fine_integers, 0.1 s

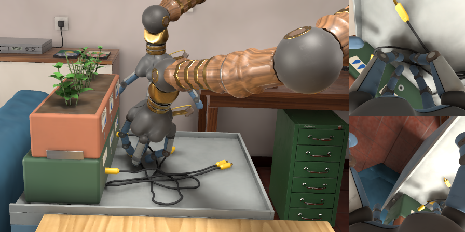R 742 -105 98, 0 -17 -98, 2 98 -17, 195, tips 0 -136 159, 137 0 162, 0 137 162, -139 0 162. L 743 134 26, 31 -36 -88, -94 1 -34, 30, tips 0 24 179, 25 0 179, 0 -25 179, -25 0 179. Camera 495 1308 510, 13 -95 -30, -99 -14 3
74190,-10465,9831,-364,-31269,2755,19540,0,-13634,15890,13657,13,16237,19,13684,16223,-13855,-18,16153,74323,13397,2622,20676,-22192,7639,2975,0,2445,17850,2520,16,17924,23,-2489,17874,-2514,-6,17863

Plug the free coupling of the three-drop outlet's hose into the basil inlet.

74192,-10453,9832,-367,-31266,2758,19540,0,-13625,15895,13790,14,16133,20,13790,16141,-13865,-19,16111,74152,12834,2402,20592,-22405,7197,3610,0,3142,18148,2593,15,17925,23,-2479,17877,-2504,65,17886
